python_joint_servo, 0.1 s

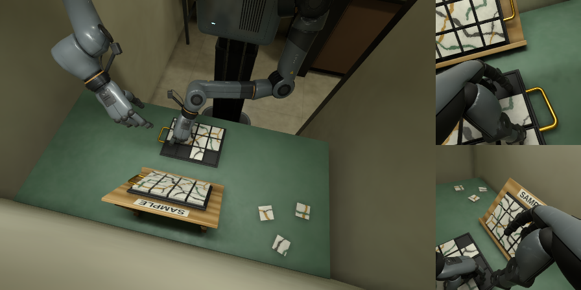R joints 57 95 -59 122 119 -44 5, 502 -207 278, -27 32 -91, 83 56 -4, 42, tips 17 6 124, 27 86 125, 6 44 75, -13 40 66. L joints 18 5 -66 93 -8 -70 93, 432 -168 36, -7 -41 -91, -98 -13 14, 41, tips 17 -7 124, 27 -84 125, 6 -44 70, -13 -40 63. Torso joints 773. Base. Camera 797 70 825, -42 -5 -91, -23 97 5
right.servo_j([0.999, 1.660, -1.029, 2.124, 2.073, -0.774, 0.087])
right.gripper.move(0.042)
right.move_thumb(0.017, 0.006, 0.124)
right.move_index(0.027, 0.086, 0.125)
right.move_middle(0.006, 0.044, 0.075)
right.move_ring(-0.013, 0.040, 0.066)
left.servo_j([0.322, 0.095, -1.157, 1.626, -0.148, -1.224, 1.621])
left.gripper.move(0.041)
left.move_thumb(0.017, -0.007, 0.124)
left.move_index(0.027, -0.084, 0.125)
left.move_middle(0.006, -0.044, 0.070)
left.move_ring(-0.013, -0.040, 0.063)
torso.move(0.773)
base.move(0.000, 0.000, 0.000)

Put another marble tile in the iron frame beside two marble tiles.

right.servo_j([0.999, 1.661, -1.029, 2.126, 2.072, -0.773, 0.088])
right.move_thumb(0.017, 0.007, 0.124)
left.servo_j([0.306, 0.116, -1.182, 1.667, -0.239, -1.217, 1.649])
left.gripper.move(0.042)
left.move_thumb(0.017, -0.006, 0.124)
left.move_index(0.027, -0.086, 0.125)
left.move_middle(0.006, -0.044, 0.074)
left.move_ring(-0.013, -0.040, 0.066)
